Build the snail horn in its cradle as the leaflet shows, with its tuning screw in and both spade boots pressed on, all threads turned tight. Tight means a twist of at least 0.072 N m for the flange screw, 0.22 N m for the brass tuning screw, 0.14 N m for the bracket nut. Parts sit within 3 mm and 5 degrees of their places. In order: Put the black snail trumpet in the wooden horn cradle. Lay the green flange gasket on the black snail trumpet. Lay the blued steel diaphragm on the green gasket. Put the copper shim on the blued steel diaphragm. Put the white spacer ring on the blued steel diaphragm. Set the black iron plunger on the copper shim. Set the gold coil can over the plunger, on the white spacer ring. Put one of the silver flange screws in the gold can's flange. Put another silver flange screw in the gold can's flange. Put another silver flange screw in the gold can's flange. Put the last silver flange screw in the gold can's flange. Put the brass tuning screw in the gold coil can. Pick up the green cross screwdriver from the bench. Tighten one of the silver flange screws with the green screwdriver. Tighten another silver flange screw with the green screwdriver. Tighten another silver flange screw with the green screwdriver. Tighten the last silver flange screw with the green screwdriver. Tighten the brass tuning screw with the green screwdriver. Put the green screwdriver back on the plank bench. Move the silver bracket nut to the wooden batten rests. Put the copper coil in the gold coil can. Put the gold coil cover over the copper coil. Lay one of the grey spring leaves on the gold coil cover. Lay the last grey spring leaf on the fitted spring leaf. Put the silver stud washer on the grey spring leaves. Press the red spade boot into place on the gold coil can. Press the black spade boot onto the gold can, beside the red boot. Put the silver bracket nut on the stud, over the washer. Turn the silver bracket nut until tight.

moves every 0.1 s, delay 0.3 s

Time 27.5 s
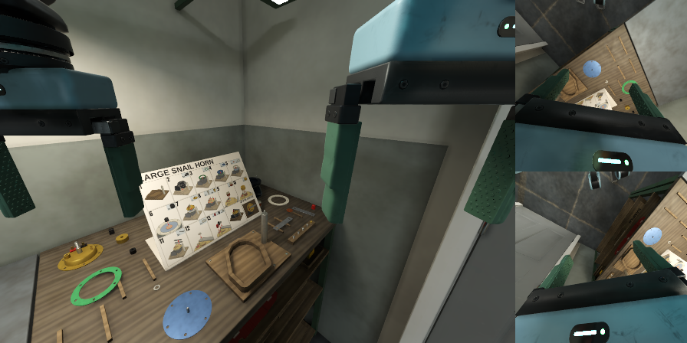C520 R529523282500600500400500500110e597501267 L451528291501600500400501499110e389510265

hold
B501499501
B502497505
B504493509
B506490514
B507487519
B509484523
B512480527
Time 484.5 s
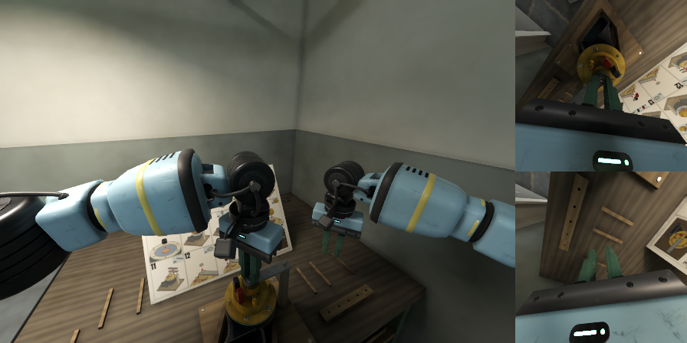C520 R548596347500600500411500545018e598547289 L495582319500600500419500559012e423540293

hold
L500500500500496500500e500496500
L500500500500476500500e501495499
L500499500500454500500
L500500500500444500500
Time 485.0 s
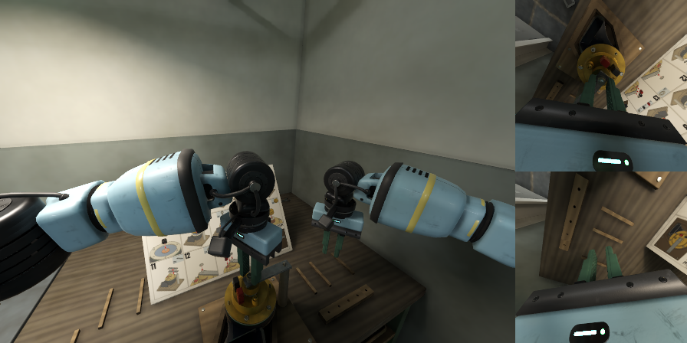C520 R548596347500600500411500545018e598547289 L495582319500600500422500563020e423541294

L500500500500442500500e500490498
L500500500500442500500
L499499500500442500500
L499500500500442500500
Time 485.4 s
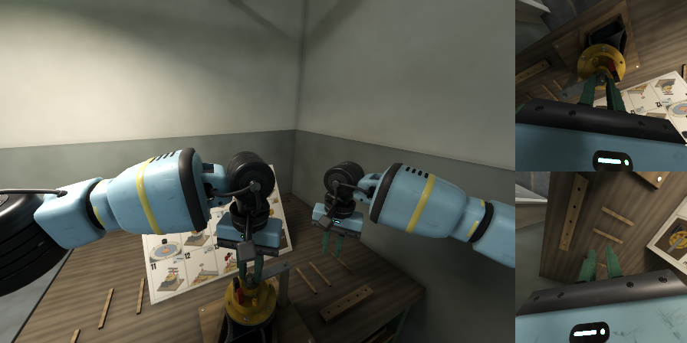C520 R548597347500600500411500545018e598547289 L495582319500600500401500511020e423539293

L500501500500442500500
L501500500500441500500
L500500500500442501500e502490498
L500500499500442500500
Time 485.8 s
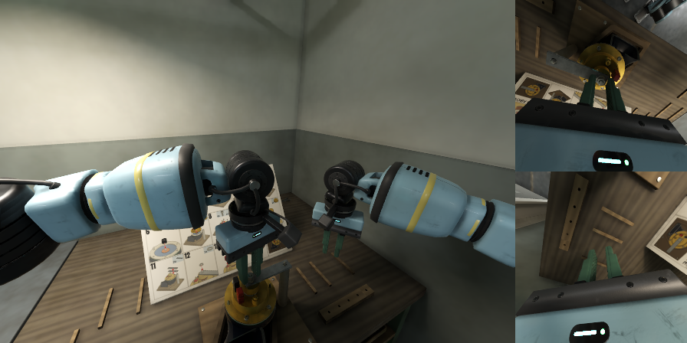C520 R548596347500600500411500545018e598547289 L495582319500600500427500431020e423535292

L500500500501441500500
L500501500500442500500
L500500500500442500500e502489497
L500499500500441500500
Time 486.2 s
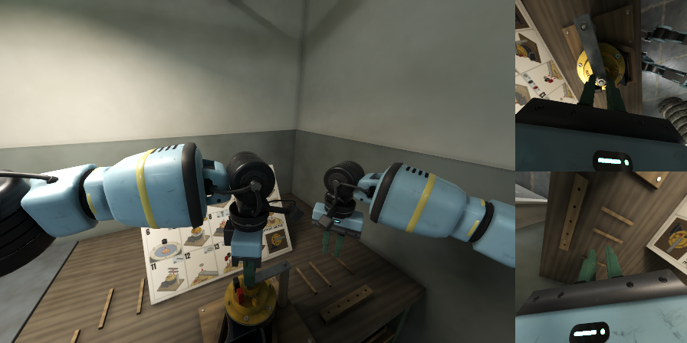C520 R548597348500600500411500545018e597547289 L495583319500600500506500400020e423532292

L500499499500441500500
L500500500500442501500e503488496
L500500500500442501500
L500500500500442500500
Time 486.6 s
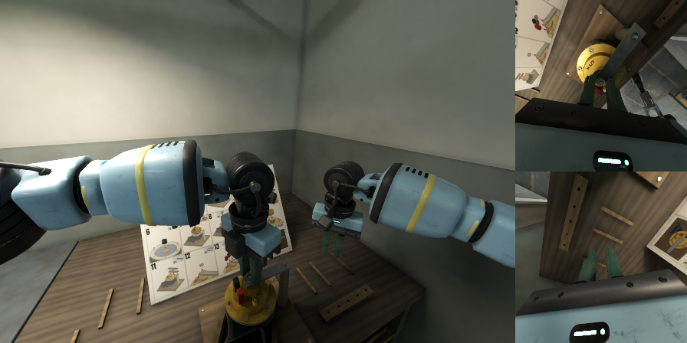C520 R548597347500600500411500545018e598547289 L495582319500600500581500441020e423528290

L500500500500441500500
L500500500500441500500e504485494
L501500500500442501500
L500500500500443501500
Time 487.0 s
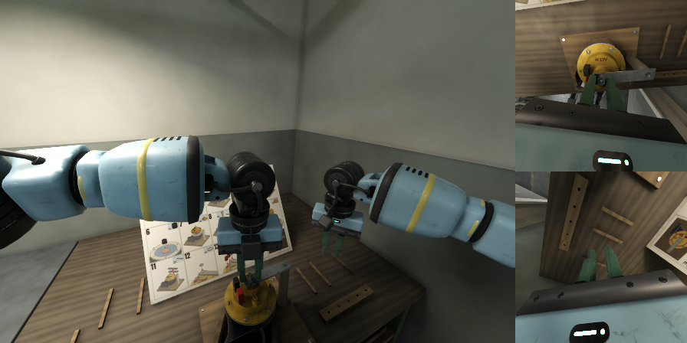C520 R548597347500600500411500545018e597547289 L495582319500600500597500523020e424523289

L500500500500445500500
L500500500500466500500
L500500500500487500480
hold
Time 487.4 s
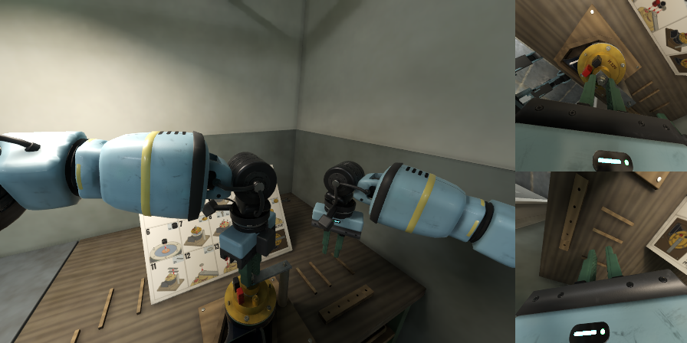C520 R548596347500600500411500545018e597547289 L495583319500600500544500590020e426517286

hold
hold
hold
hold
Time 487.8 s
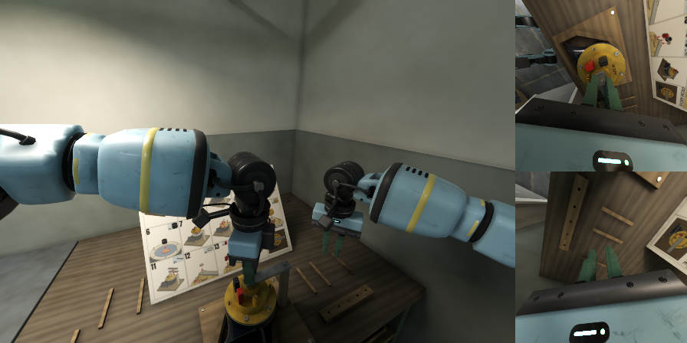C520 R548597347500600500411500545018e598547289 L495582319500600500515500599012e427515285

L500500500500525500500
L500500500500549500500
L500500500500557500500
L500500500500558500500e495511504
L500500500500559499500
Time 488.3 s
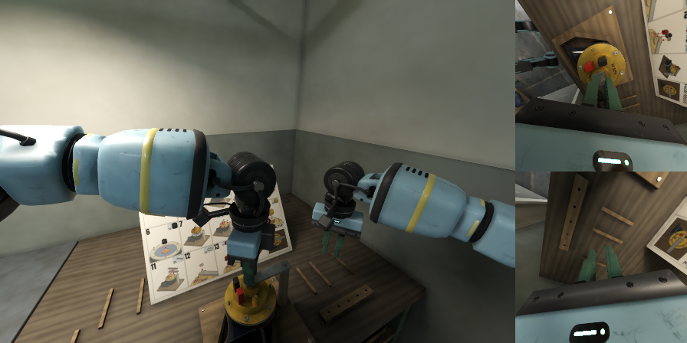C520 R548597347500600500411500545018e597547289 L495582319500600500539500592012e426518287

L500500500500558499500
L500500500500558500500
L500500500500558500500
L500500500500558499500e497509503
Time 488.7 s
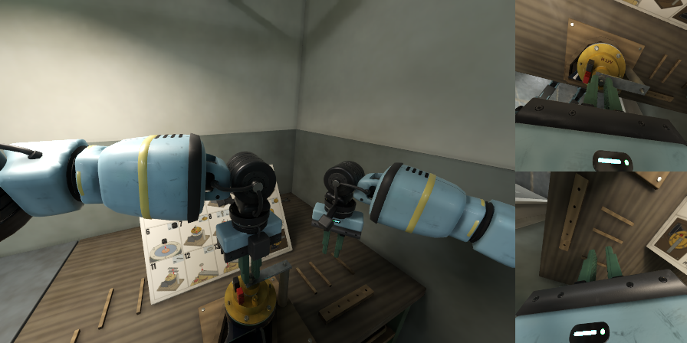C520 R548596347500600500411500545018e597547289 L495582319500600500592500540012e424522288

L500500500499559499500
L500500500499558500500
L500500500500558500500
L500500500500558499500
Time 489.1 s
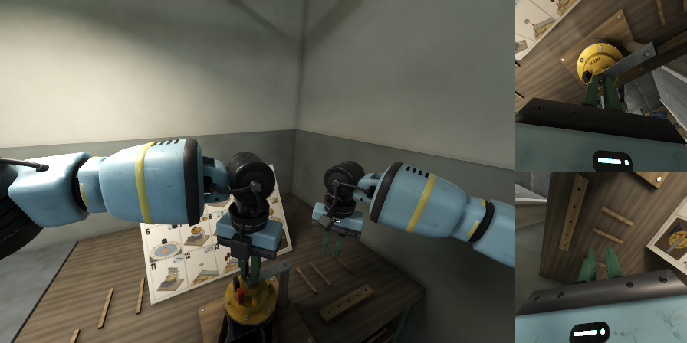C520 R548596347500600500411500545018e598547289 L495582319500600500590500455012e423527290

L500500500499559500500e500507502
L501500500500558500500
L501500500500558500500
L500500500499558500500
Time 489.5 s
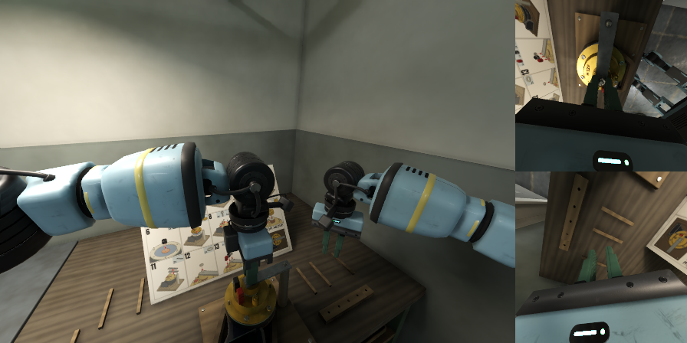C520 R548596347500600500411500545018e598547289 L495583319500600500524500403012e423532291

L500500500499558500500
L500500500499558500500
L500500499499559500500e501504501
L500500500500558500500
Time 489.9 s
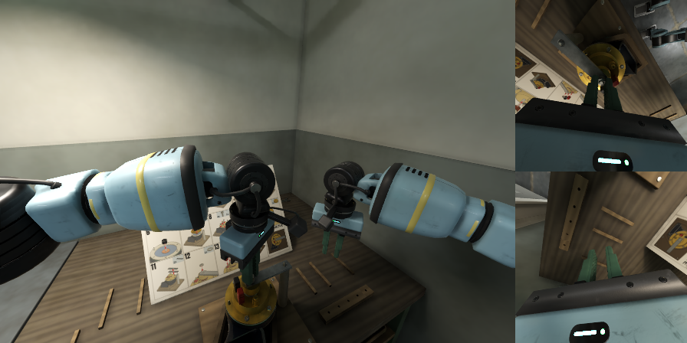C520 R548597347500600500411500545018e598547289 L495583319500600500441500419012e423535292

L500500500500559500500
L500500500499559500500
L500500500500554500500
L500500500500534500500
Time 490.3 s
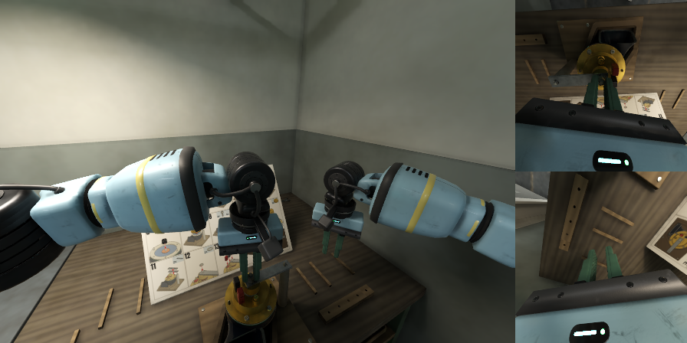C520 R548596347500600500411500545018e597547289 L495583319500600500400500493012e423538293

L499500500500512500510
L499500500500502500508
L500500500
hold
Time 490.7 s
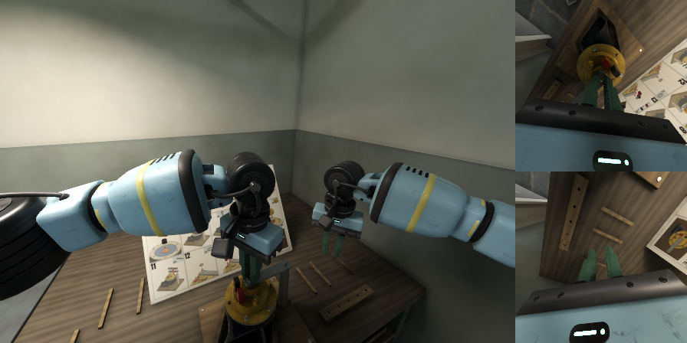C520 R548596347500600500411500545018e597547289 L495583319500600500422500562013e423541294

L500500500500496500500
L500500500500476500500
L500500500500454500500e500492498
L500500500500444500500
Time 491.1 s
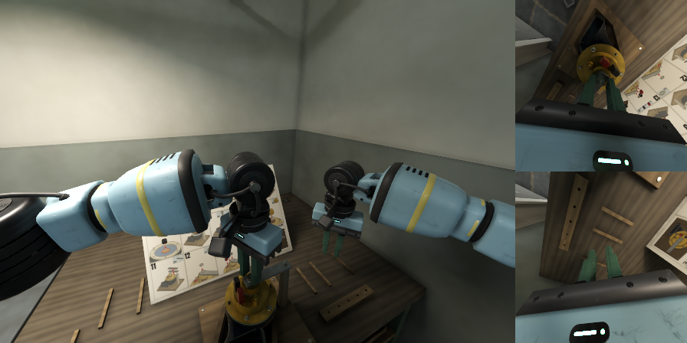C520 R548596347500600500411500545018e597547289 L495583319500600500421500561020e423541294

L500499500500442500500
L500501499500441500500
L500500500500442500500
L500500500500442500500e500491498
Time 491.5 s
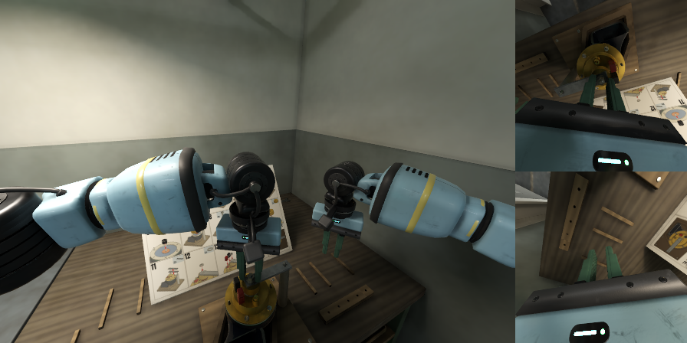C520 R548597347500600500411500545018e597547289 L495583319500600500400500500020e423538293

L499500500500442500500
L500500499500441500500
L500500500500442500500
L500500500500442500500e501491498
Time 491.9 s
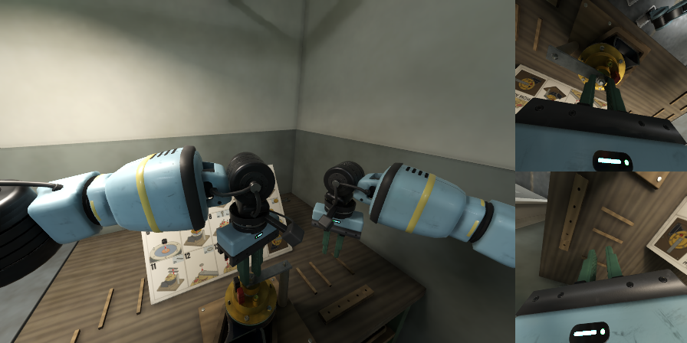C520 R548596347500600500411500545018e597547289 L495583319500600500444500417020e423535292

L500500500500442500500
L500499500500442500500
L500500500500442500500e502489497
L500500500500441501500
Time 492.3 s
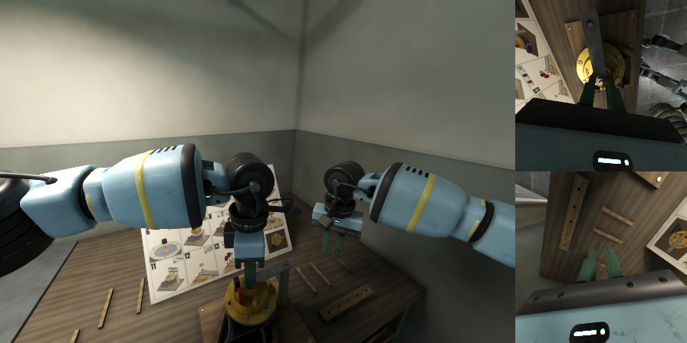C520 R548596347500600500411500545018e598547289 L495583319500600500517500401020e423533292

L500500499500441501500
L500500500500442500500
L500500500500442500500e502488496
L500500500500442501500
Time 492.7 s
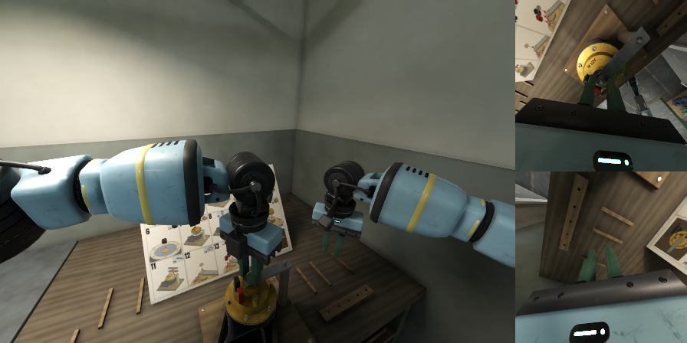C520 R548596347500600500411500545018e598547289 L495582319500600500587500450020e423528290

L501500500501442501500
L500500500501442500500
L500500500500442500500e504486494
L499500500500441500500
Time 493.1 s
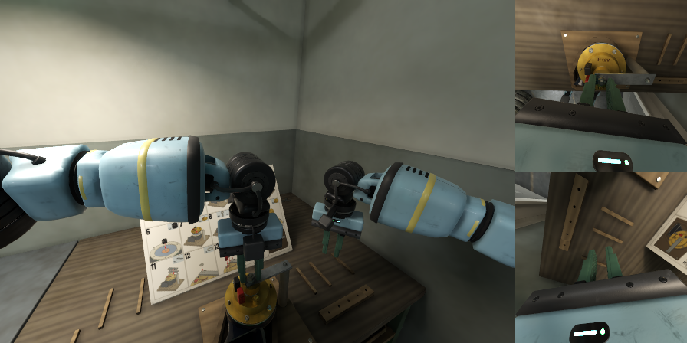C520 R548596347500600500411500545018e598547289 L495583319500600500594500534020e424523289

L500500500500446500500
L500500500500465500500
L500500500500488500480
hold
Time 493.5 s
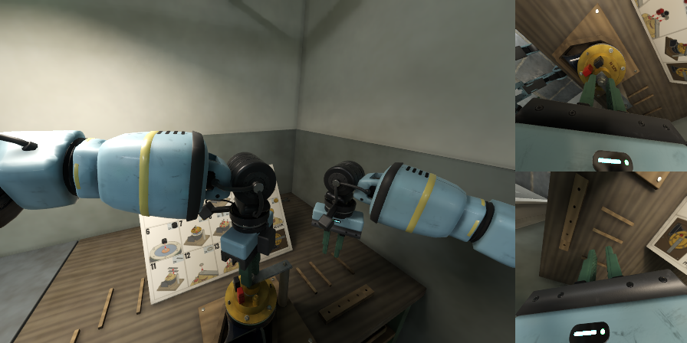C520 R548596347500600500411500545018e598547289 L495582319500600500535500594020e426518286

hold
hold
hold
hold
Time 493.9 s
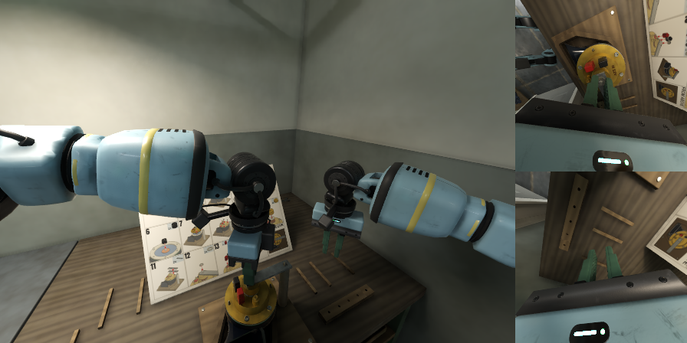C520 R548596347500600500411500545018e598547289 L495583319500600500515500599012e427516286

L500500500500524500500
L500500500500548500500
L500500500500557500500
L500500500500558500500
L500500500499559500500e497510504
L500500500499559500500
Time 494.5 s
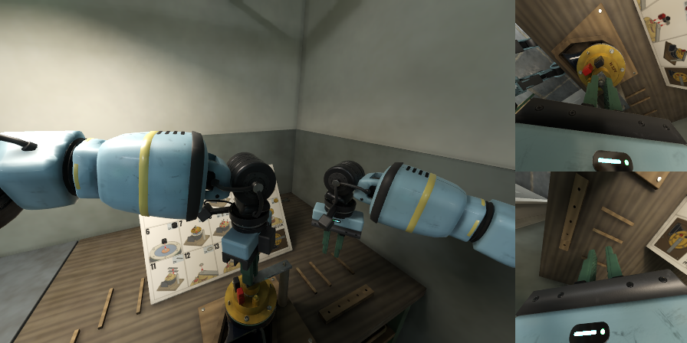C520 R548596347500600500411500545018e598547288 L495583319500600500557500582012e425520287

L500500499500558500500
L500500499500558500500
L500500500499558499500
L500499500499558499500
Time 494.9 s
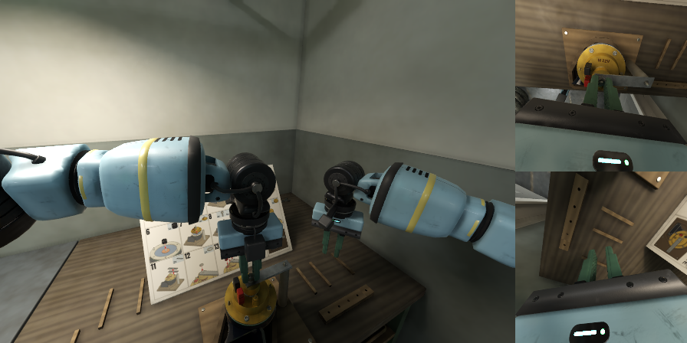C520 R548596347500600500411500545018e597547289 L495583319500600500598500519012e424524289

L500500500500558500500e499507502
L500500500500558500500
L500499500500559500500
L500499500499559499500
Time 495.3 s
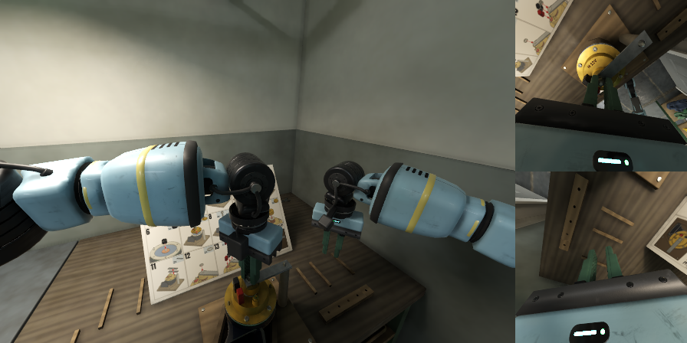C520 R548596347500600500411500545018e598547289 L495583319500600500578500437012e423529291

L500499500499559500500
L500500500500558500500
L500500500500558500500e500504501
L500499500499558500500
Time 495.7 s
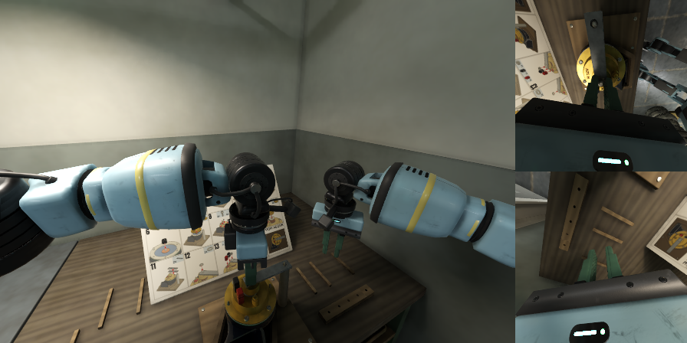C520 R548596347500600500411500545018e598547288 L495583319500600500502500400012e423533292

L500499500499559500500
L500500500499559500500
L500500500500559500500
L500500500500558500500
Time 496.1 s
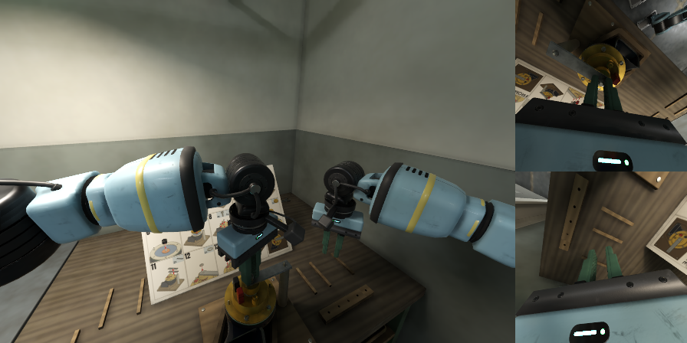C520 R548596347500600500411500545018e598547289 L495583319500600500425500434012e423536293

L501499500500558500500
L501499500500554500500e501502501
L500499500500534500500
L500499500500513500510
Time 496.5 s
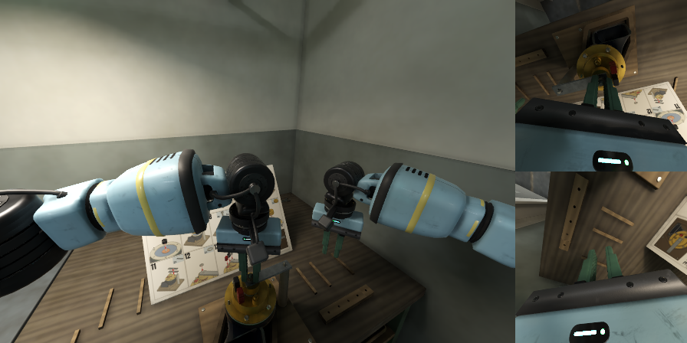C520 R548597347500600500411500545018e598547289 L495583319500600500401500516012e423540293

L500499500500502500508
L500500500
hold
L500501500500496500500
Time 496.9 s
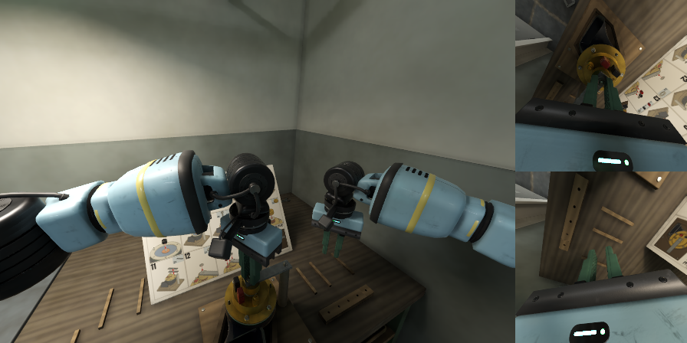C520 R548597347500600500411500545018e598547289 L495583319500600500422500563020e423540293

L500500500500476500500
L500500500500454500500
L500500500500444500500
L500500500500441500500e499492498
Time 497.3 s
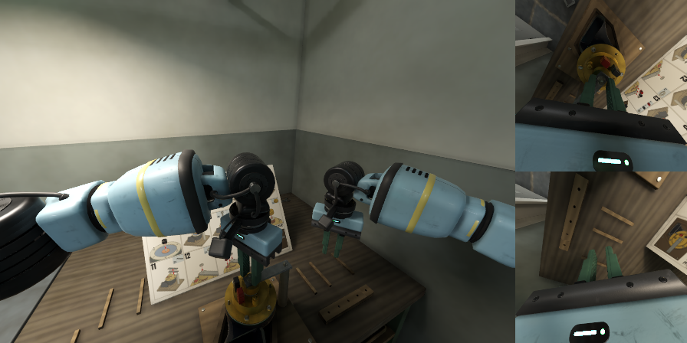C520 R548597347500600500411500545018e598547289 L495583319500600500421500561020e423540293

L500500500500441500500
L500500500500442500500
L500499500500442500500
L499500500500442500500e498493498
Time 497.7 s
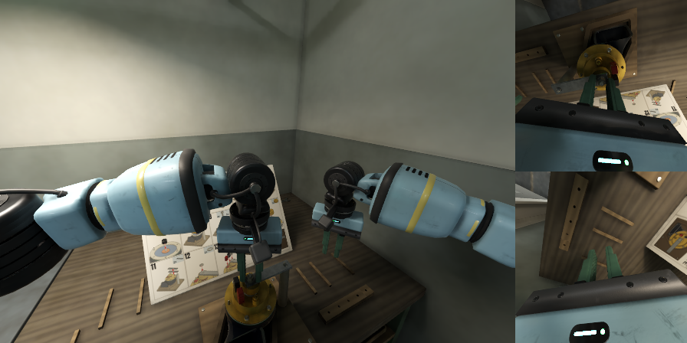C520 R548596347500600500411500545018e598547289 L495583319500600500401500489020e423538293

L500500500500441500500
L500500500500442500500
L500501500500442500500e501491498
L500500500500442500500
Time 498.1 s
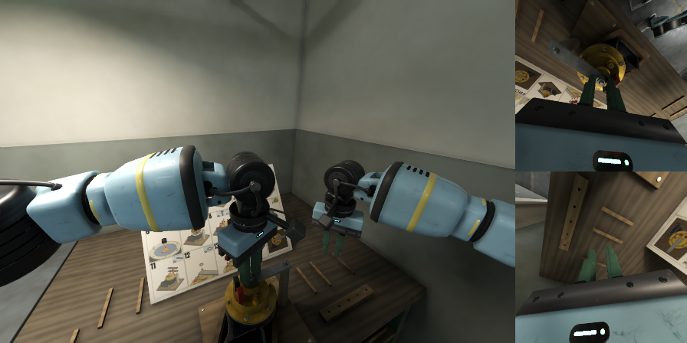C520 R548596347500600500411500545018e598547288 L495583319500600500445500417020e423535292

L500500499500442500500
L500500499500442500500e501489497
L500499500500442501500
L500500500500441501500
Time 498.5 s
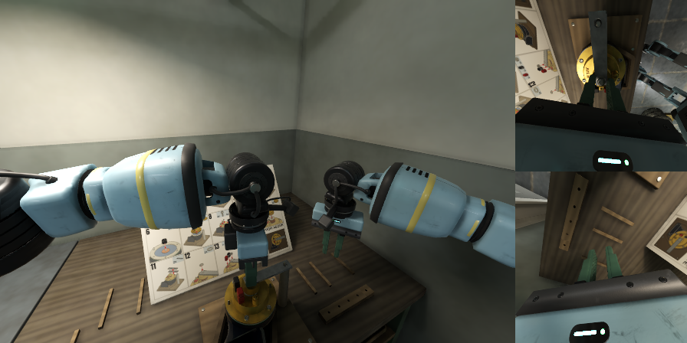C520 R548596347500600500411500545018e598547289 L495583319500600500528500404020e423532291

L500501500500442500500
L500500500501442500500
L500500500500441500500e503486495
L501500500500442500500
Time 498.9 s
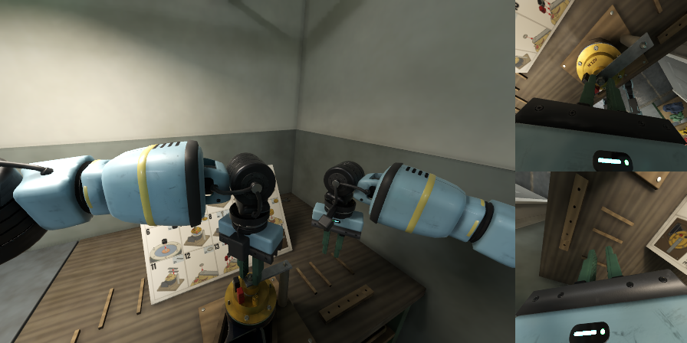C520 R548597347500600500411500545018e597547289 L495583319500600500592500460020e424528290

L500499500500442501500
L500499500500442501500
L500500500500442500500
L500500500500446500500
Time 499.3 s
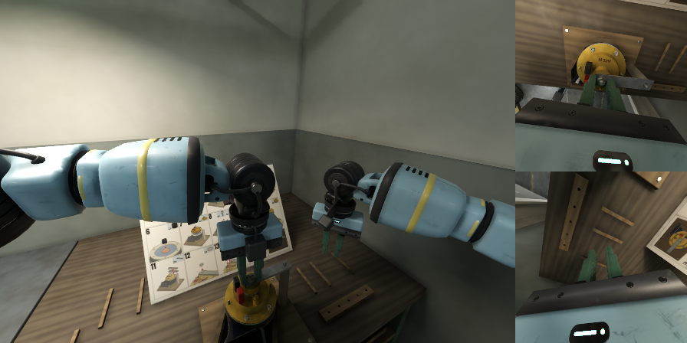C520 R548596347500600500411500545018e598547289 L495583319500600500590500544020e425522288

L500500500500466500500
L500500500500488500480
L500501500500498500500
hold
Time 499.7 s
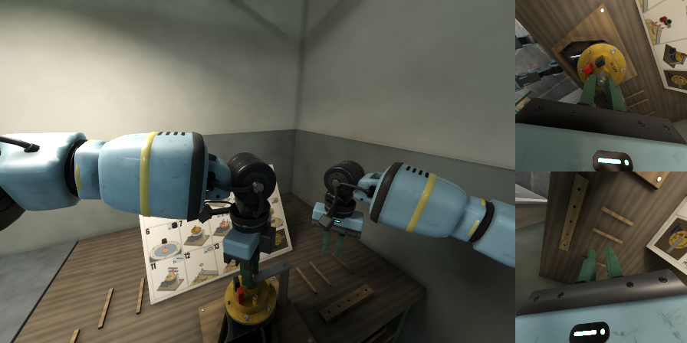C520 R548596347500600500411500545018e598547289 L495583319500600500526500597020e426518286

L500500500
hold
hold
hold
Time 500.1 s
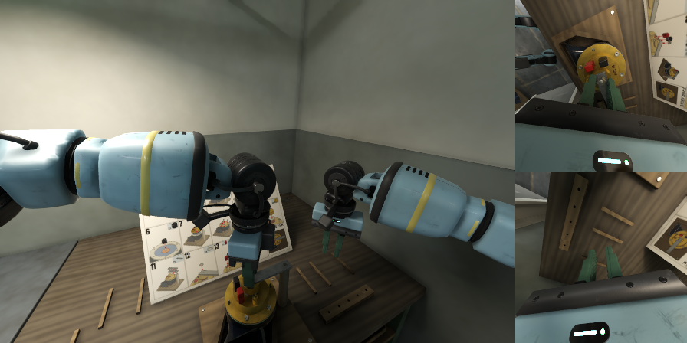C520 R548596347500600500411500545018e598547289 L495583319500600500515500599020e426517286

hold
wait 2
L500500500500524500500e499502501
L500500500500549500500
L500500500500558500500
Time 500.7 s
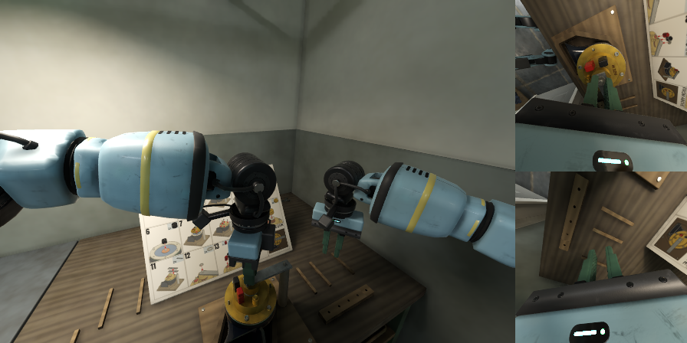C520 R548596347500600500411500545018e598547289 L495583319500600500515500599012e426517286

L500500500500558500500
L500500500500558500500
L500500500500558500500
L500500500499558500500
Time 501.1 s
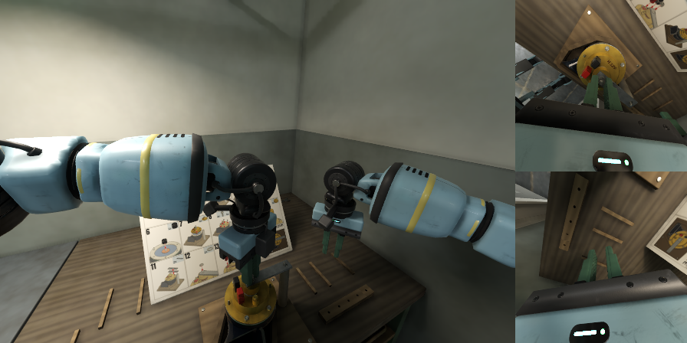C520 R548596347500600500411500545018e598547289 L495583319500600500566500575012e425520288

L500500500499558500500e498509503
L500500500499559499500
L500500500500559499500
L500500500500558499500
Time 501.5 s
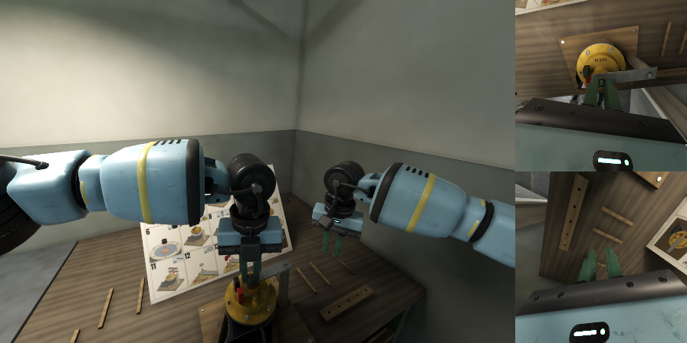C520 R548596347500600500411500545018e598547289 L495583319500600500600500498012e424526290

L500500500500558500500
L501500500500559500500e500507502
L501500500499558500500
L500500500499558500500
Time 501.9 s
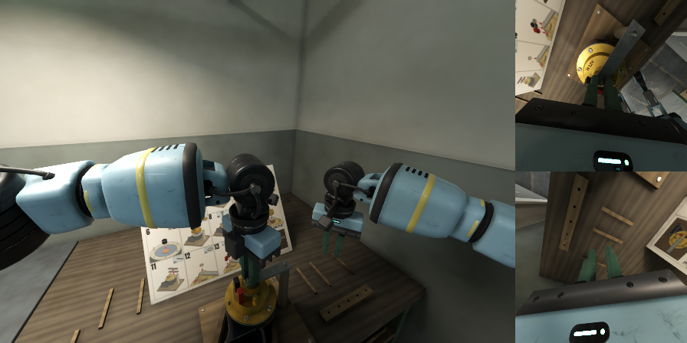C520 R548597347500600500411500545018e598547289 L495583319500600500562500422012e423531291

L500500500499558499500
L500500500500559499500
L500500500500558500500e500505501
L500500500500559500500
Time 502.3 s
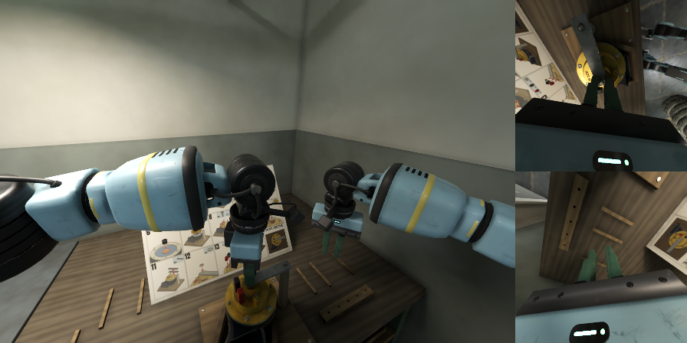C520 R548597347500600500411500545018e598547289 L495584319500600500480500402012e423534292

L500500500500558500500
L500500500500558500500
L500500500500559500500
L500500500500559500500
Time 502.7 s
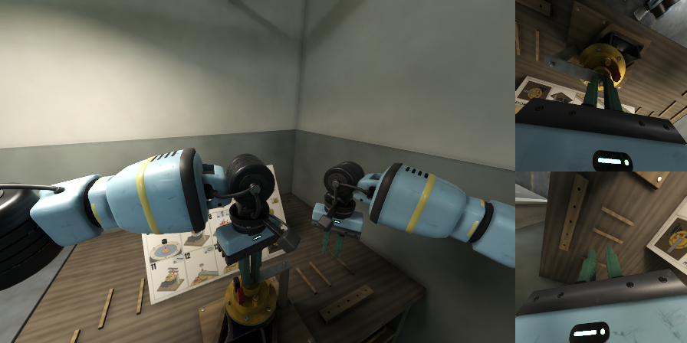C520 R548597347500600500411500545018e597547289 L495583319500600500412500453012e423537293

L500500500500554500500e501501501
L500500500500534500500
L500499500500513500510
L500499500500502500508
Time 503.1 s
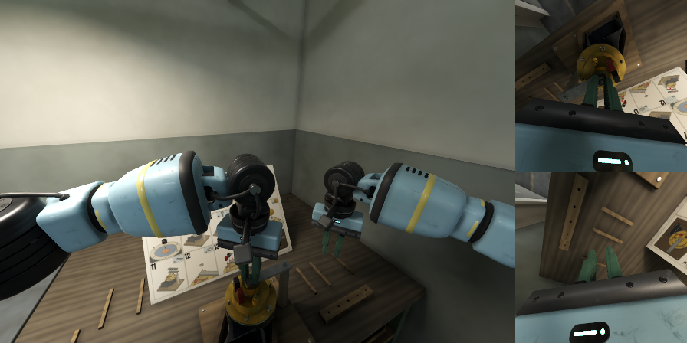C520 R548597347500600500411500545018e597547289 L495584319500600500407500537012e423541294

hold
L500500500
L500501500499496500500
L500501500500476500500
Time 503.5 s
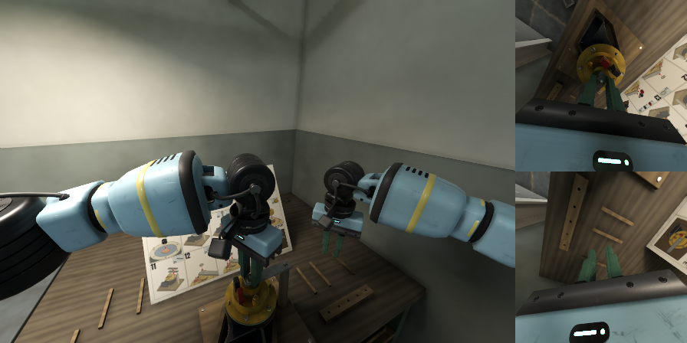C520 R548596347500600500411500545018e598547289 L495583319500600500423500564020e423540293

L500500500500454500500
L500499500500444500500
L500500500500441500500
L500500500500441500500e498493498
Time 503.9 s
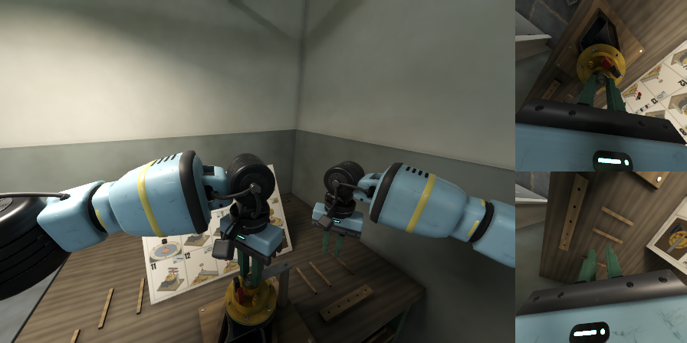C520 R548596347500600500411500545018e598547289 L495583319500600500414500551020e423540293

L499500500500442500500
L500500500500442500500
L500500500500441500500
L500500500500442500500e500491498
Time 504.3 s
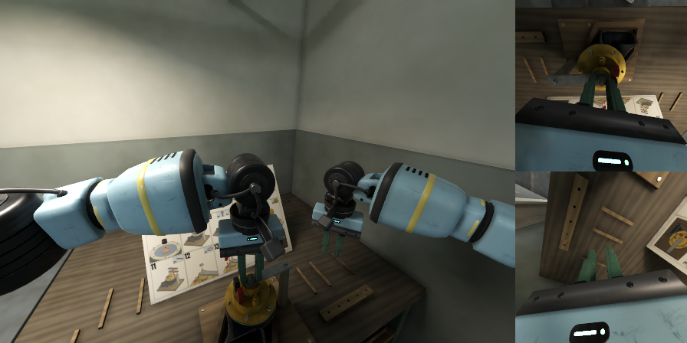C520 R548596347500600500411500545018e598547289 L495583319500600500405500469020e423538293

L500500500500442500500
L500500499500442500500
L500500499500442500500e501491498
L500500500500442501500
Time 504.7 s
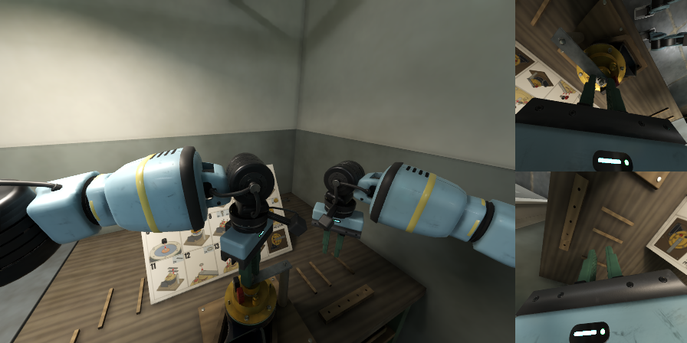C520 R548596347500600500411500545018e598547289 L495583319500600500473500404020e423534292

L500500500500441500500
L500500500500441500500e502489497
L500499500500441500500
L500500500500442501500
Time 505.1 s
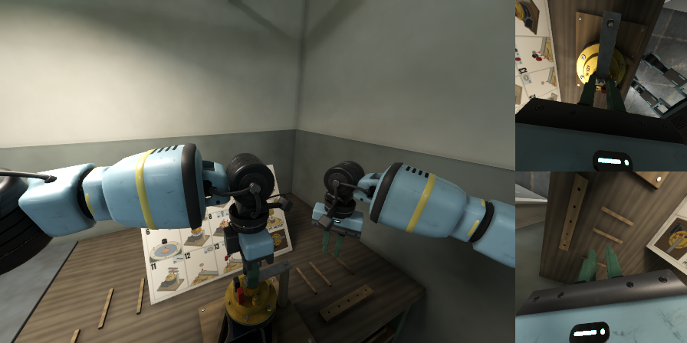C520 R548596347500600500411500545018e598547289 L495583319500600500547500412020e423531291

L500500500500442501500
L500500500500442500500
L500500500501442500500e503486495
L500500500500441500500
